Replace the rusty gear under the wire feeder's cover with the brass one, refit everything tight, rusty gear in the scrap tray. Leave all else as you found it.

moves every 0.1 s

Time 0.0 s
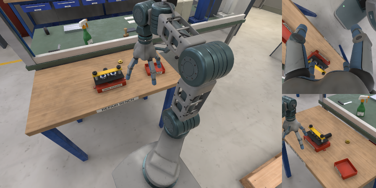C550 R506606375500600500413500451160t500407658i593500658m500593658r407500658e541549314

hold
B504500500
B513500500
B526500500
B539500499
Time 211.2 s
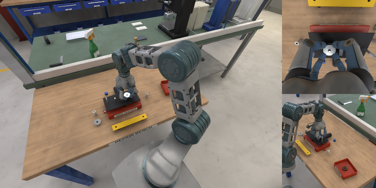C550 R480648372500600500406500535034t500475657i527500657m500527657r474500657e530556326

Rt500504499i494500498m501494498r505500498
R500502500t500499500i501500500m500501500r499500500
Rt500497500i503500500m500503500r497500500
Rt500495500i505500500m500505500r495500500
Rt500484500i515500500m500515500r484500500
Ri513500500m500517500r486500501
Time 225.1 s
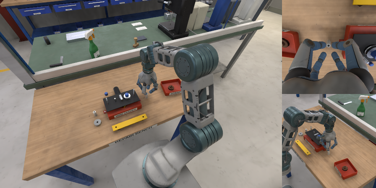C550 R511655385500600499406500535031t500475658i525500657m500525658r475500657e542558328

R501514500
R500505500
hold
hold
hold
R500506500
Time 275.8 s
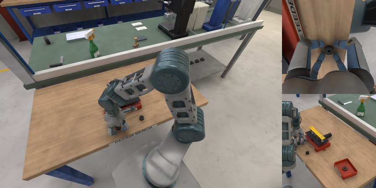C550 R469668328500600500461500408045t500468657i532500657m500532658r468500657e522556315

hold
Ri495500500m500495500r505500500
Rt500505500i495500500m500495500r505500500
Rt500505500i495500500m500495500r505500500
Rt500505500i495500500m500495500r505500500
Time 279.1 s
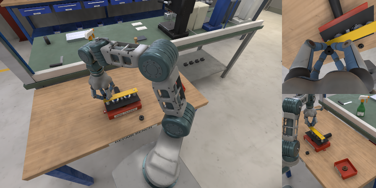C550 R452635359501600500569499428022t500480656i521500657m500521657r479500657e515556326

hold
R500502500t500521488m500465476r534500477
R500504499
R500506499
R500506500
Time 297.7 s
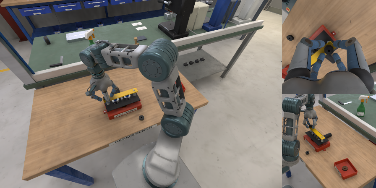C550 R452638359500600500444500583043t500469657i531500657m500531657r469500657e515556326

R501500500500445499500
R500500500500445499500
R500500500500445500500e500504501
R500500500500445500500
R501500500500445500500
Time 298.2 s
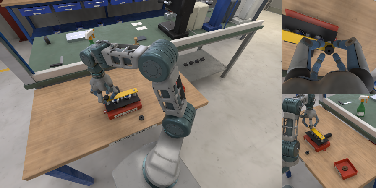C550 R453638359500600500400500506043t500469657i531500657m500531657r469500657e515556327

R499500500500445500500
R500500500500445500500
R501500499500445500500
R500500500500445500500
R499500500500445500500
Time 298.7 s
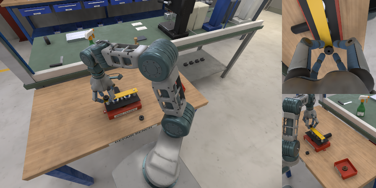C550 R453638359500600500442500419043t500469657i531500657m500531657r469500657e514556327

R500499500501445500500t500505500i496500500m500496500r505500500
R500499500501445500500
R500500500500448500500t500505500i496500500m500496500
R500501500500464500500t500505500i496500500m500496500r505500500e502504500
R500500500500481500500t500505500i496500500m500496500r505500500
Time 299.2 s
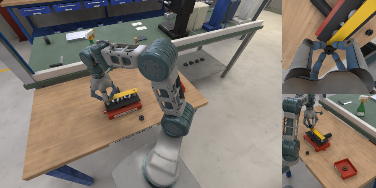C550 R453639359500600500538500407033t500474657i527500657m500527657r474500657e515556326

R501499499500493500500t500505500i496500500m500496500r505500500
R500500500500498500500t500501500i496500500m500496500r505500500
Ri496500500m500496500r500500499
Ri495500500m500501500
R500500500500502500500t500508497i491500496m500491496r511500495
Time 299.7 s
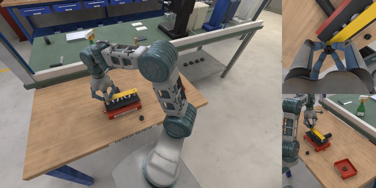C550 R452638359500600500544500410028t500476658i522500658m500523658r476500658e515557327

R500500500500508500500t500518492i478500488m500477488r527500487
R500500500500517500500t500524487i468500480m500467480r536500479
R500500500500533500500i469500480
R500500500500547500500
R500499500500554500500t500524485i465500476m500465476r537500475
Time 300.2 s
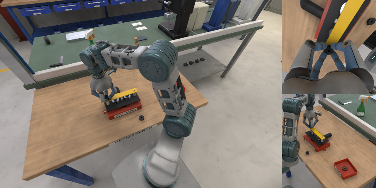C550 R452639359500600500500500400023t500479657i520500657m500521657r479500657e515556327

R500499500500555500500t500527483i462500472m500461472r541500471
R500499500500555500500t500529481i459500468m500458468r544500467
R500499500500555500500
R500499500500556500500
R500499500500556500500e501503500
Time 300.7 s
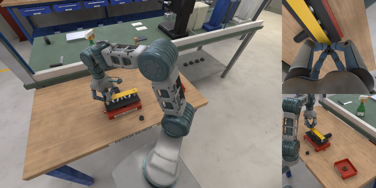C550 R452639359500600500415500448022t500480656i520500657m500521656r479500657e515556327

R500499500500555500500
R500499500500555500500
R500499501499555500500
R500499501499555500500
R500499501500556500500
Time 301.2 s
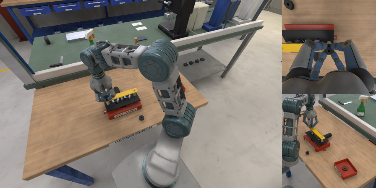C550 R452639359500600500406500535022t500480656i520500657m500521656r479500657e515556327

R500499500500556500500
R500499501500555500500
R501499501500555500500
R501499500500555500500e501502500
R501499500500555500500
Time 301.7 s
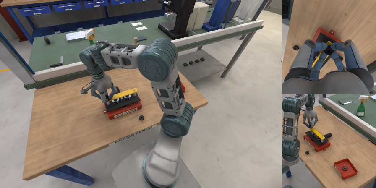C550 R452639359500600500491500600022t500480656i520500657m500521656r479500657e515556326

R501499500500555500500
R501499500500556500500
R501499500500556501500
R501499500500555501500
R501499500500555500500
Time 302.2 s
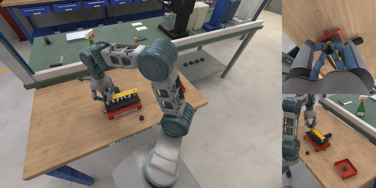C550 R452639359500600500580500560022t500480656i520500657m500521656r479500657e514556327

R501499500500555500500
R501499500500555500500e501501500
R501499500500552500500t500522488i467500478m499466478r535500478
R501499500500537500500t500508496i488500494m500488494r513500494
R501499500500518500500t500499500i501500500m500501500r499500500
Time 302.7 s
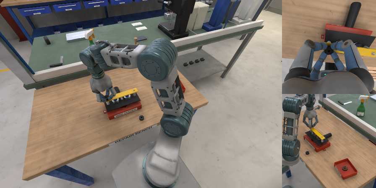C550 R452639359500600500596500474023t500479657i521500657m500521657r478500657e514556327

R501499499500500500500t500497500i503500500m500503500r497500500
R500500500500485500500t500496500i505500500m500505500r495500500
R500500500500467500500t500492500i509500500m500509500r492500500
R500500500500452500500t500492500m500507500
R500500500500446501500t500495500
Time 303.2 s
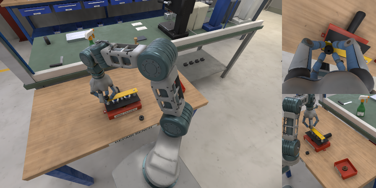C550 R452639359500600500600500502037t500472657i528500657m500528657r472500657e514555327

R500500500500445501500i502500500e502502500
R500500500500445500500
R500500499500444500500
R499500500500444500500m500500501
R500499500500445500500
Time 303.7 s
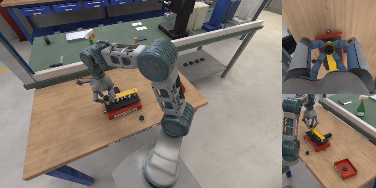C550 R452639359500600500541500591043t500469657i531500657m500531657r468500658e514556327

R501499500500445500500
R500500500500445500500
R500500500500445500500e501503500
R500500500500445500500
R501500500500445500500
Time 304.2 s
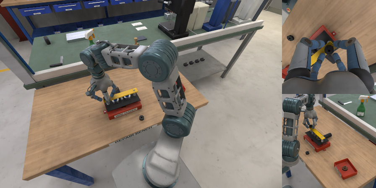C550 R452639359500600500444500583043t500469657i531500657m500531658r468500658e514556327

R499500500500445500500
R499500500500445500500
R500500500500445500500
R500500500500445500500
R500500500500445500500
